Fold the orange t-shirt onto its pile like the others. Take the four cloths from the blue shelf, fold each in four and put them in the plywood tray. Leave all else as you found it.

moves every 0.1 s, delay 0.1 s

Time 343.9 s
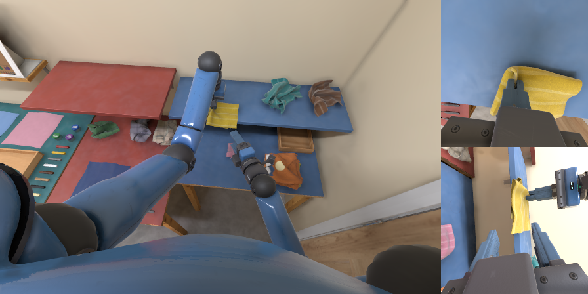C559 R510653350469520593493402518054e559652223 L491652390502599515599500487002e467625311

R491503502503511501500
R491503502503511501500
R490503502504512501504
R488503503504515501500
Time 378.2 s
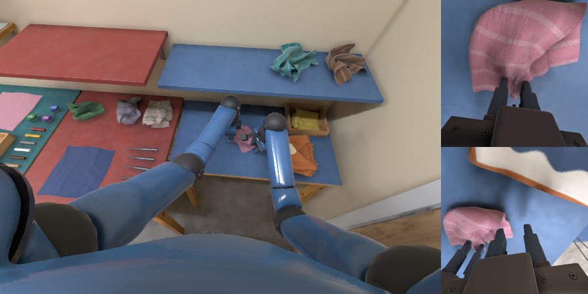C559 R537685357487598515535519408031e550647271 L512695379506600504493505400023e473628306

L500503499499500501495
hold
hold
hold
L500502498499500500495
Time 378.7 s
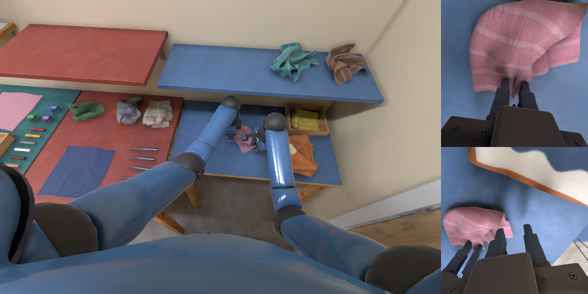C559 R537685357487598515535519408031e551647271 L512695380506600504493504400018e474628306

hold
L500503499
hold
L500503499500500501495
hold
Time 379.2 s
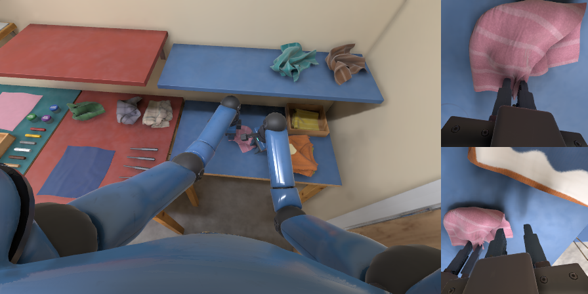C559 R537685357487598515535519408031e551647271 L512695380506600504493504400009e474628306

R500500501 L500502499
hold
L500503499499500500497
hold
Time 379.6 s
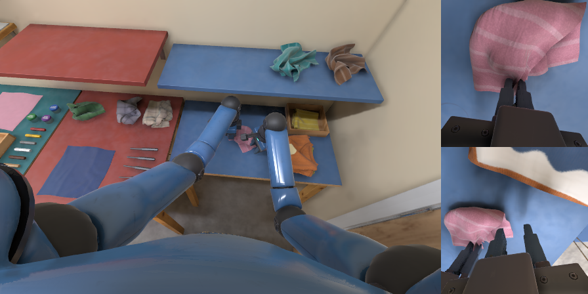C559 R537685357487598515535519408031e550647271 L512695379505600504493504400004e473628306

L500503499500500500504
hold
L500502499499500500495
hold
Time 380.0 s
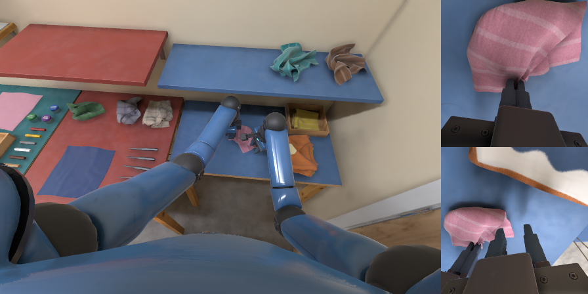C559 R537685357487598515535519408031e551647271 L512695379506600504494504400005e473628306

L500503500
hold
hold
hold
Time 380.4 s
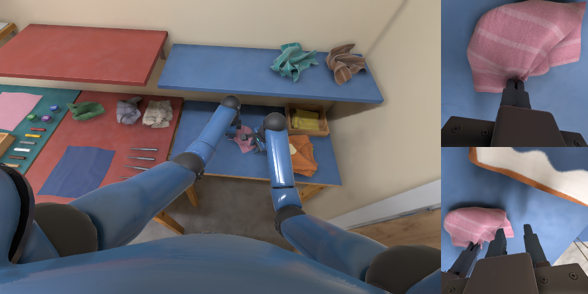C559 R537685357487598515535519408031e551647271 L512695380506600504494504400002e473628306

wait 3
L500503499
hold
hold
R496502503499500499500 L499501499501501496500
R492504505497500498500 L499498498502502491500
R490505506496500498500 L499496499503502489500
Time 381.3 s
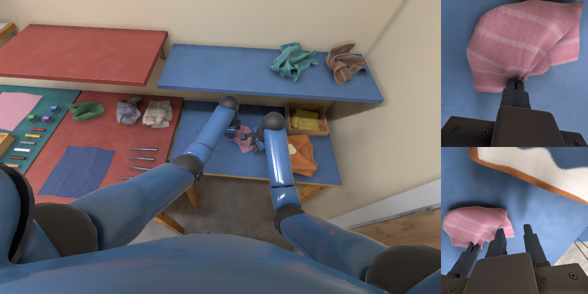C559 R535686358488598513535516408031e549646273 L511694379513599505493506400002e470631304

R490505507496500498500 L499495500503501489500
R490505506496500498500 L500494499503501488500
R490505506496500498500 L500494499503501488500
R491505506496500498500 L500494499503501489500
